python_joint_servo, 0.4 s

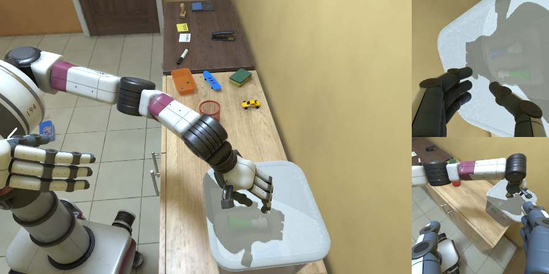R joints 170 57 50 129 -47 -41 84, 399 -110 516, 47 64 -61, 87 -47 17, 126, tips 0 -75 145, 23 74 147, 0 74 147, -23 74 147. L joints 82 -1 122 50 41 83 -142, 756 9 277, 55 -3 -84, -84 5 -55, 26, tips 0 23 145, 23 -21 147, 0 -21 146, -23 -21 147. Torso joints 337. Camera 711 -366 903, -14 66 -74, 98 20 -1
right.servo_j([2.960, 0.995, 0.872, 2.244, -0.829, -0.724, 1.467])
right.gripper.move(0.126)
right.move_thumb(0.000, -0.075, 0.145)
right.move_index(0.023, 0.074, 0.147)
right.move_middle(0.000, 0.074, 0.147)
right.move_ring(-0.023, 0.074, 0.147)
left.servo_j([1.437, -0.015, 2.134, 0.881, 0.718, 1.450, -2.472])
left.gripper.move(0.026)
left.move_thumb(0.000, 0.023, 0.145)
left.move_index(0.023, -0.021, 0.147)
left.move_middle(0.000, -0.021, 0.146)
left.move_ring(-0.023, -0.021, 0.147)
torso.move(0.337)

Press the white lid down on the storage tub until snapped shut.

right.servo_j([2.959, 0.993, 0.873, 2.244, -0.828, -0.723, 1.466])
left.servo_j([1.504, -0.122, 2.133, 0.517, 0.764, 1.284, -2.632])
left.gripper.move(0.027)
left.move_index(0.023, -0.022, 0.147)
left.move_middle(0.000, -0.021, 0.147)
left.move_ring(-0.023, -0.021, 0.146)
